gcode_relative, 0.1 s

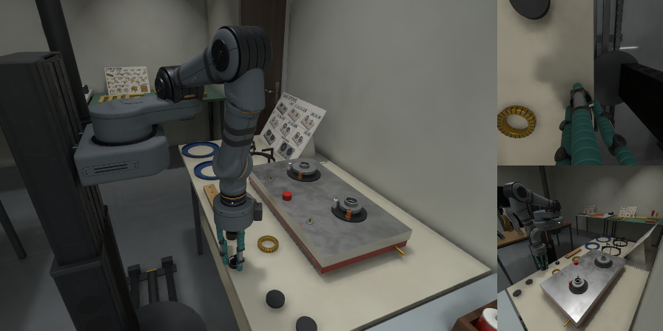R 283 -198 17, 0 0 -100, -78 -63 0, 36. Base. Camera 109 -728 588, 33 83 -45, 93 -37 1

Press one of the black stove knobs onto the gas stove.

G91 G1 X0.6 Y-0.2 Z4.0 A0.0 B0.0 C0.0 S0.5
